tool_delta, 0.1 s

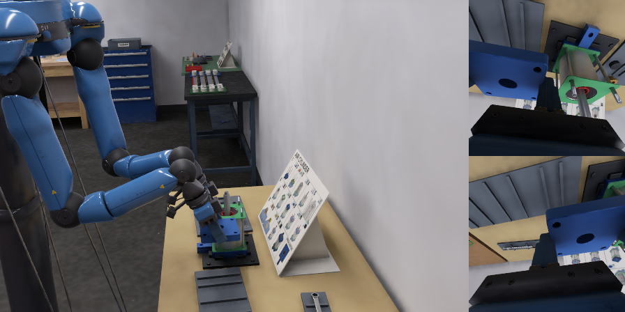R -61 673 1265, 42 91 3, -12 2 99, 0. L -77 675 1392, 41 91 8, -14 -3 99, 0. Base. Camera 843, -1 32 95, 100 3 0

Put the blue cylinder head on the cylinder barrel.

R481530471497499500501 L479513471504500502501 B500500500
